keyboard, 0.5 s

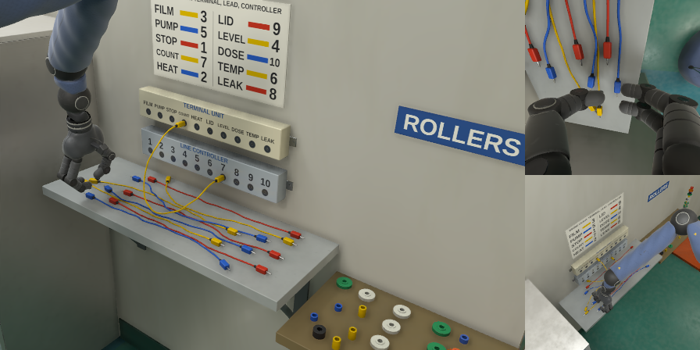R -438 643 1253, -1 97 23, -59 18 -78, 22, tips 0 -23 158, 15 21 160, -15 22 160. Base. Camera 697, 2 43 90, 100 -5 0

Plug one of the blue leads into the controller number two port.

> a1 f19 s1 q1
